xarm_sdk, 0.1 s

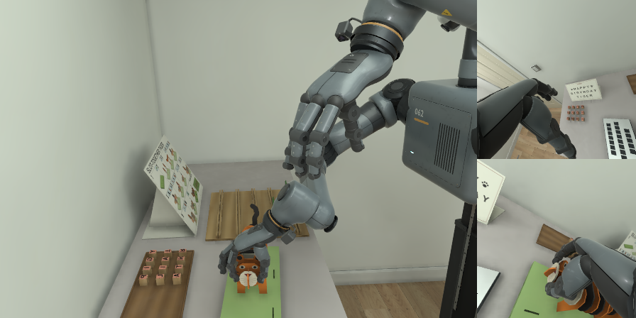R 611 66 144, 2 4 -100, 91 -41 0, 59, tips 17 21 124, 26 76 124, 6 115 123, -19 114 119. L 539 333 532, 0 0 -100, -91 -42 0, 96, tips 17 13 122, 29 -106 123, 6 -107 125, -18 -107 121. Base. Camera 728 788 701, -13 -93 -34, -99 16 -4
right.set_servo_cartesian([611.3, 66.4, 144.0, 179.9, -2.4, 66.0])
right.set_gripper_position(518)
right.move_thumb(17.2, 20.7, 123.9)
right.move_index(26.2, 76.2, 124.3)
right.move_middle(5.6, 115.3, 123.3)
right.move_ring(-18.7, 113.8, 118.6)
left.set_servo_cartesian([539.2, 333.5, 532.0, 179.9, 0.0, -65.1])
left.set_gripper_position(850)
left.move_thumb(16.9, 12.7, 122.0)
left.move_index(29.1, -106.0, 123.5)
left.move_middle(5.6, -106.9, 124.6)
left.move_ring(-18.0, -107.0, 121.0)
base.move(0.0, 0.0, 0.0)

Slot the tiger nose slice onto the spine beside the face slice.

right.set_servo_cartesian([611.5, 66.4, 143.7, 179.9, -2.3, 66.0])
right.set_gripper_position(505)
right.move_thumb(17.2, 21.7, 123.9)
right.move_index(26.2, 75.5, 124.2)
right.move_middle(5.6, 115.2, 123.6)
right.move_ring(-18.3, 113.8, 118.6)
left.set_servo_cartesian([539.3, 333.5, 531.8, 179.9, 0.0, -65.1])
